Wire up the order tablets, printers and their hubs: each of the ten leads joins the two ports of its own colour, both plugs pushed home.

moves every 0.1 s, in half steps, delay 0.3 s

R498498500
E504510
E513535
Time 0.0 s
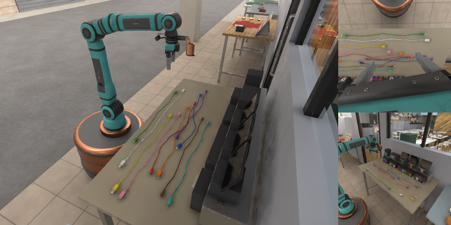C537 R505620526500600500522500598110

E525567
E534593
E536600
E531586
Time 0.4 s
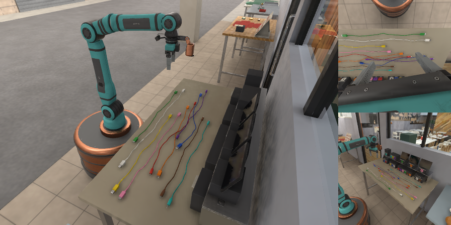C537 R505620526500600500522500598110

E520555
hold
hold
hold
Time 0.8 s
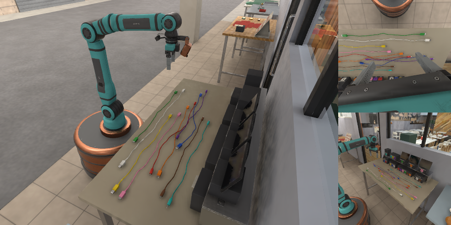C537 R505620526500600500522500598110

hold
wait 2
R494492491498502492460
R489484478496504484460
R481472459494508473460
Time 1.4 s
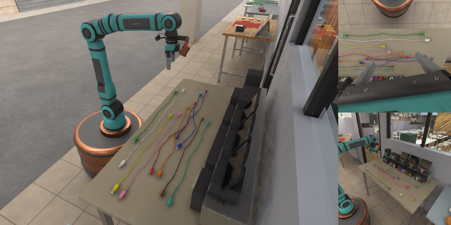C537 R505620526500600500522500598110

R475464446489510463460
R472460437487510458460
R472460435486510456480
R473460435486512456500
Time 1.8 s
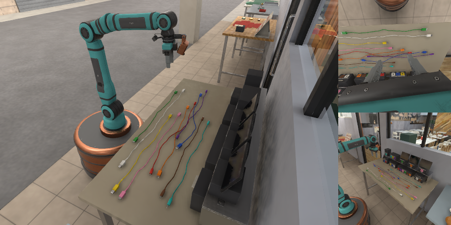C537 R504617521511599498525500597057

R472460435485512456500
R472458433484512457500
R471458434483512457500
R473460435483512457500
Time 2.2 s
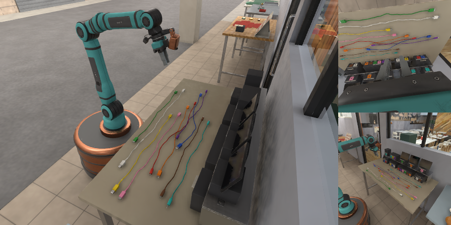C537 R498610508539591487532499595026

R473462440483512460500
R478468451485510467500
R485476463488506477500
R491486480493504488500
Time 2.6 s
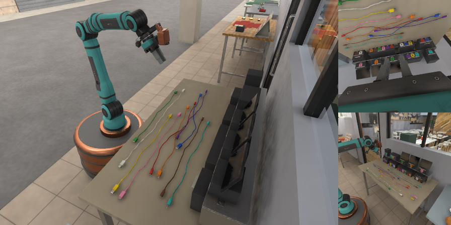C537 R494604497557579477538499592026

hold
hold
R496498502499500498500
hold
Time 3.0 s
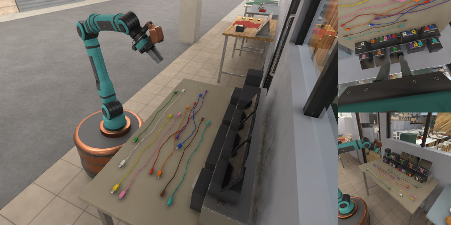C537 R492600491566569470542500591026

hold
hold
hold
hold
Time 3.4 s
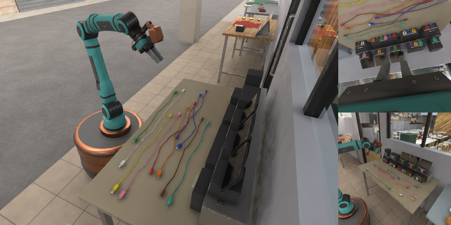C537 R492600491567568470542500591026

hold
R496496502
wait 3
R510512498500494500500
R523526496500484500500
R543548494500474500500
R555560492500464500500
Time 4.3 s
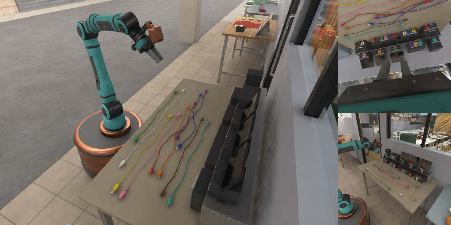C537 R492600491567568470542500591026

R563570492500460500500
R568574490500456500500
R568576493502456500500
R569576491502456500500
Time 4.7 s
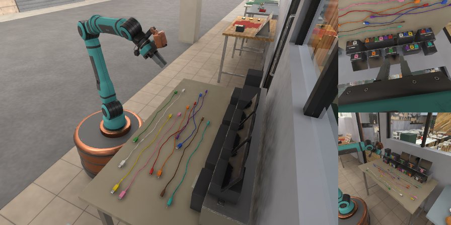C537 R498607490570568479529500596026

R568574492500456500500
R568574493500456500500
R568574493500456498500
R569576492502456498500
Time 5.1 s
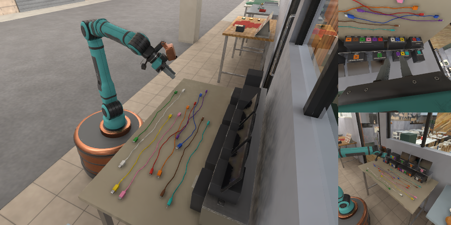C537 R513623488573569501499500600026

R569576491500456500500
R568576491500456500500
R568574493500456500500
R568574493500456500500
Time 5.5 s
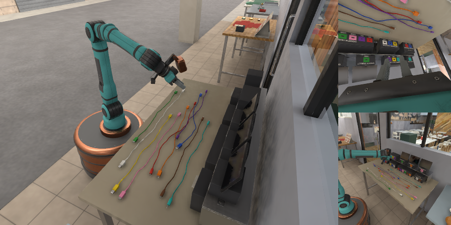C537 R524635487571568518475500597026

R568574494500456500500
R570576492501456498500
R569576491503456499500
R567574492502456501500
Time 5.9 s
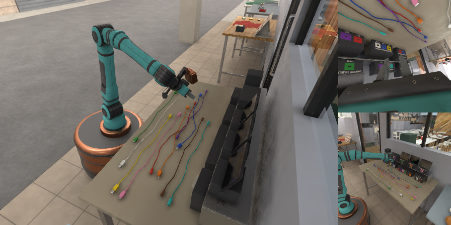C537 R538651485562569539447500585026

R566572493500458500500
R561568494500460500500
R549554496500468500500
R536538498500476500500
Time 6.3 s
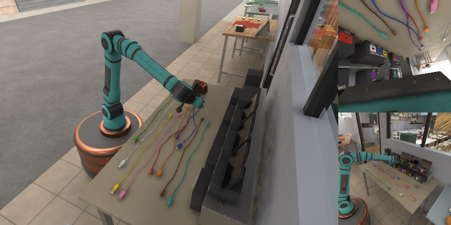C537 R549663483550568553428500569026

R519518500
hold
hold
hold
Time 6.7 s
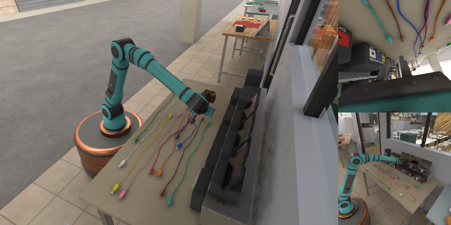C537 R559675482537568563414500551026

hold
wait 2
R503516510500496500500
R508538518500492500500
R516570528502488499500
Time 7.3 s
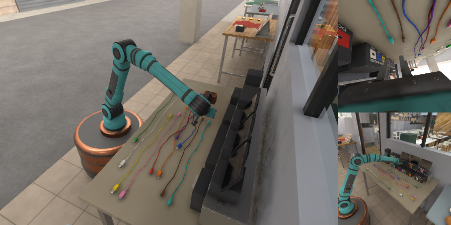C537 R560675481537568563414500551026

R518586529502488499500
R514582522500490500500
R506564512
R501532506
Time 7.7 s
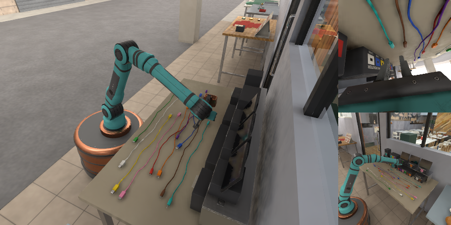C537 R562684484534568565411500546026

R497512504
hold
hold
hold
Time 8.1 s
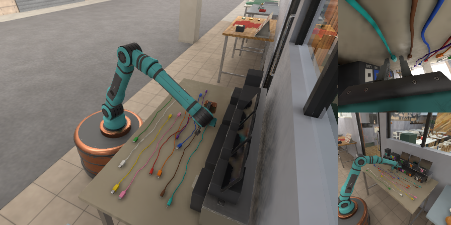C537 R563695487532568566410500543026

hold
hold
R499496503
hold
hold
R501496502499500498473
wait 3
R497486504
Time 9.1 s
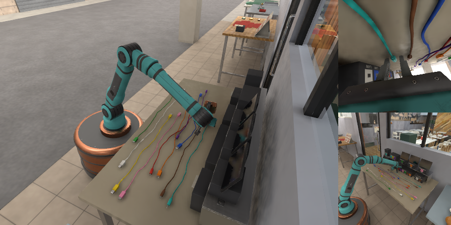C537 R564695487532568566410500543013

R497464504500504500500
R498438510500512500500
R500418518500526500500
R500410527500536500500
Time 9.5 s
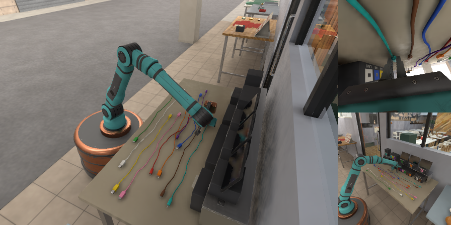C537 R564694487532568566410500543011

R500416532500542500500
R500422536500544500500
R499428536499546498500
R499428535499546498500
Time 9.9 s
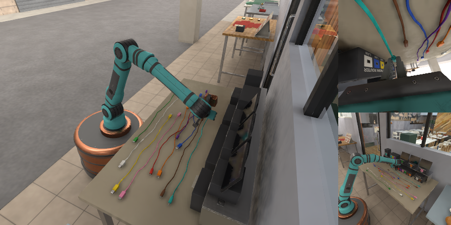C537 R564682489540568561416500555011

R499428535499546499500
R500428537500546500500
R501428536500546500500
R501428536501546498500
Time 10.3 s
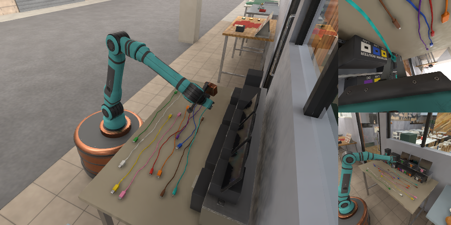C537 R564669495555568548435500576011

R501430535499546497500
R506434536498546499500
R513442535498546499500
R524452532500546500500
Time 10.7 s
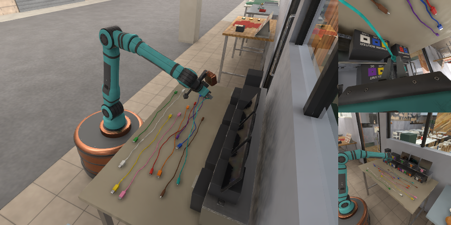C537 R564657501566568531459499591011

R535460528500546500500
R547472527500546500500
R556482526498546500500
R564490526500546498500
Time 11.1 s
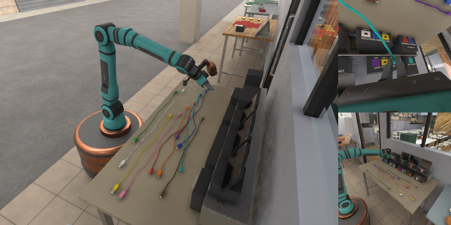C537 R567646507573568508490499599011

R570492525500546498500
R576494519500544498500
R587496512500540498500
R585496500499532498500
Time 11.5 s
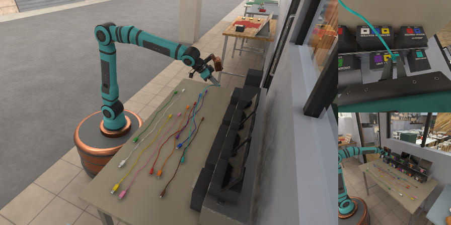C537 R576643511572569489515500599011

R571498489
R544498486500508500500
R520496491
hold
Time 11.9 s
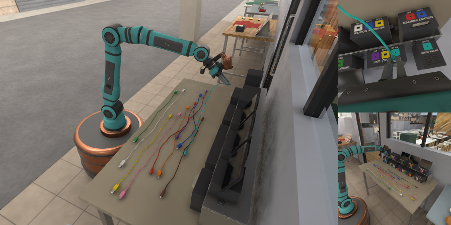C537 R593643513567568471540500592011

hold
hold
hold
hold
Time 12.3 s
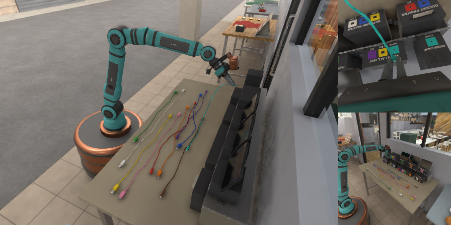C537 R597643512567568470542500591011

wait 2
R504508498498502496500
R511522495497504495500
R515544493
R514558493
R512556492
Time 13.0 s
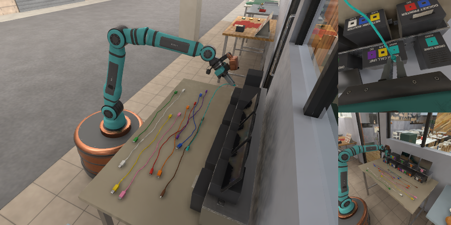C537 R597643512567568469542500591011

R513542494
R513522494
R514510493
R518502491
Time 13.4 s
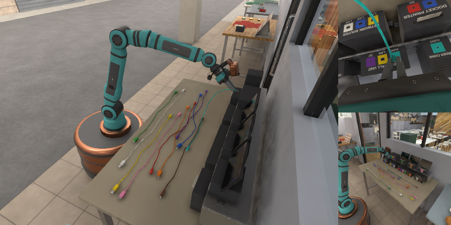C537 R600652510568566468543500590011

R522498490
R523496489
R523496489
R522496490
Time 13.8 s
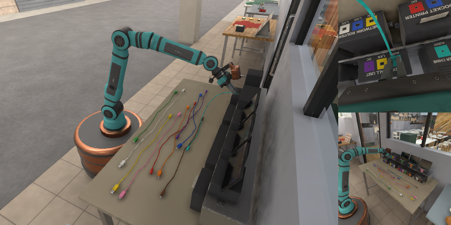C537 R603656509567566468543500590011

R518496491
hold
hold
R502496499
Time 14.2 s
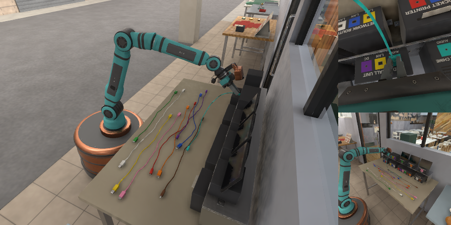C537 R606656507566568468544500590011

R496496502
R495496503
hold
hold
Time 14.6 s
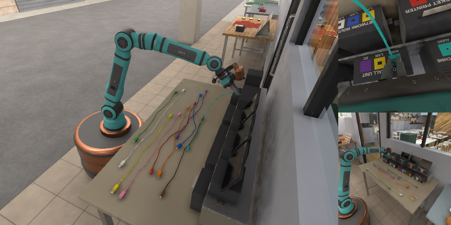C537 R607656507567567468543500590011

hold
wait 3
R496496502500500500516
hold
hold
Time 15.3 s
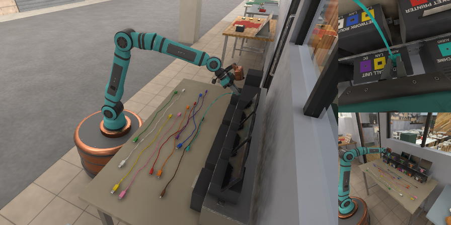C537 R607656507568566468543500590011

hold
R491490504
R477474511498504501500
R451460517500510500500
R418454520500522500500
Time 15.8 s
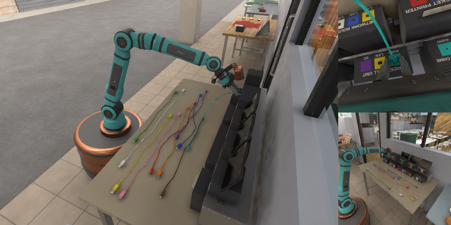C537 R607656507568566468543500590027

R394464511500532500500
R382482501500540500500
R384500488500544500500
R389510479501546502500
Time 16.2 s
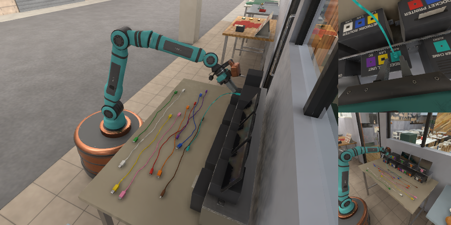C537 R599651510566566464548500588027

R397512466500546503500
R405514452500546503500
R415516439500546503500
R423514426502548501500
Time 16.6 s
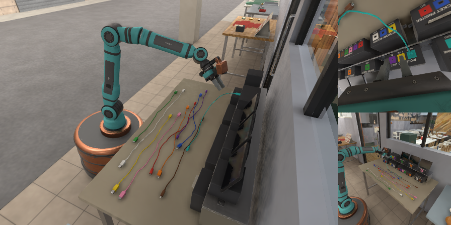C537 R577649508553566447571499570027

R430516418500548500500
R437518410500548500500
R443520403499546502500
R447518397501546503500
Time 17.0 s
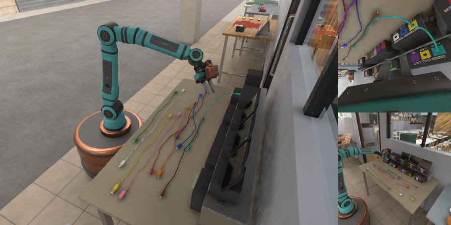C537 R563652499538567436586499550027

R449518393501546503500
R451518391500548500500
R450520392500548500500
R451520390500548500500
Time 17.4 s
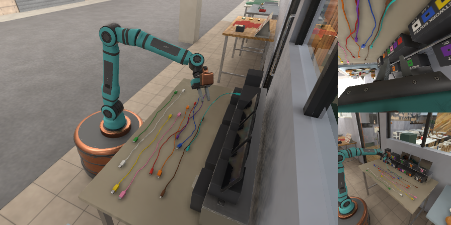C537 R553655482518567428597499524027

R451520391500546502500
R451518390500546502500
R451520393500546502500
R452518397500546500500
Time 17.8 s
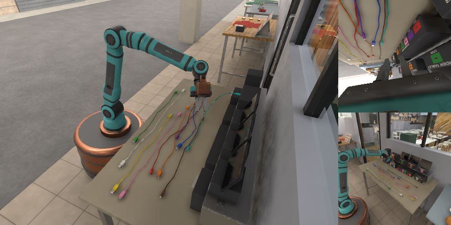C537 R543659460495568427600499492027

R460516409500540500500
R468510431500530500500
R480506456501520502500
R489500481
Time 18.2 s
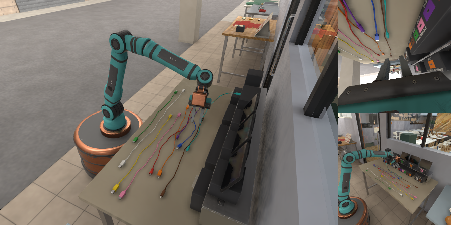C537 R536663443477568431595499468027

hold
hold
hold
hold
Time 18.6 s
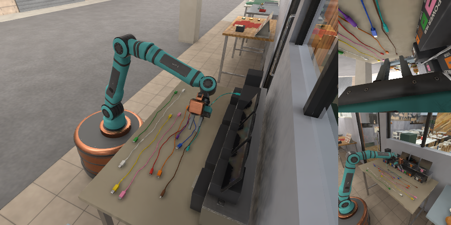C537 R532665433467569435589500454027

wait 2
R495516503499498498500
R491538500
R486570498500496500500
R483592497498494501500
R484606499498494501500
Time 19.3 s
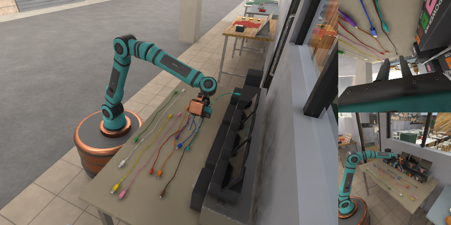C537 R531666433467568435589500454027

R485604501500494500500
R489586501
R494560501
R497532503
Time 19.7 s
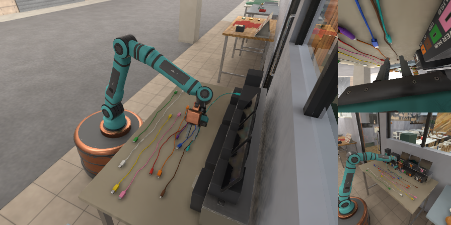C537 R529681432468568434590500457027

hold
R499500503
hold
hold
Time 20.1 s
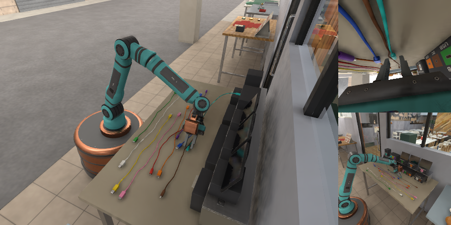C537 R528694432469568434591500458027

R499496503500500500473
hold
hold
hold
R499486503
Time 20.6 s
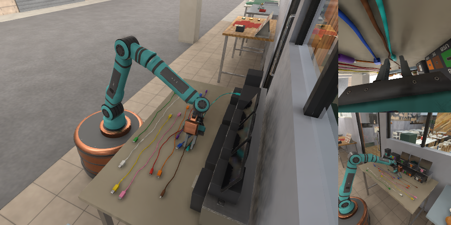C537 R528694432469568434591500458014

R500464504497498499500
R507438519497492499500
R517418543500482500500
R529410566500472500500
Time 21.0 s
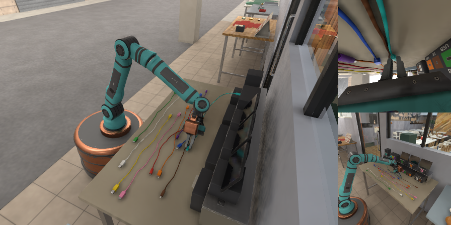C537 R528693432469568434591500458011

R539412586500466500500
R545422597500462500500
R547432605500462500500
R550440610500460498500
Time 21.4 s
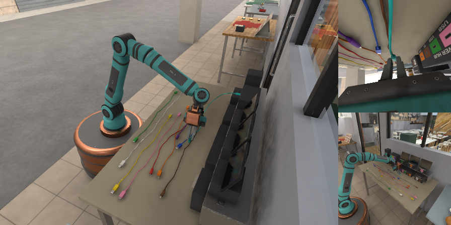C537 R531681438476568431594500467011

R553448615500460498500
R554454617500460500500
R555460618502460500500
R555462619502460500500
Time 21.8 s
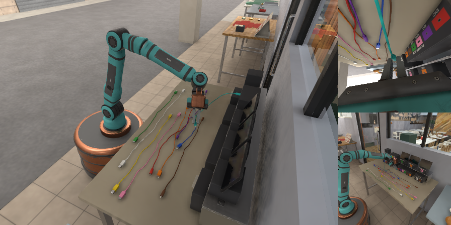C537 R539669456492568427599500490011

R554462619502460498500
R555464619500460498500
R555464620500460498500
R556464621500460500500
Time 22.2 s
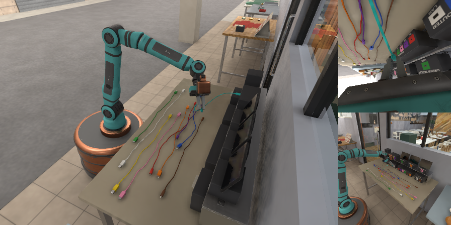C537 R549661477510568427599500514011

R556464621500460500500
R558462621500460500500
R557462621503460499500
R558462620503460499500
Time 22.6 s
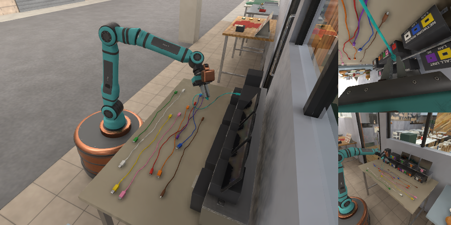C537 R561654501530568433591501541011

R561464618501458498500
R570466614500458500500
R583472606500456500500
R599480590503456500500
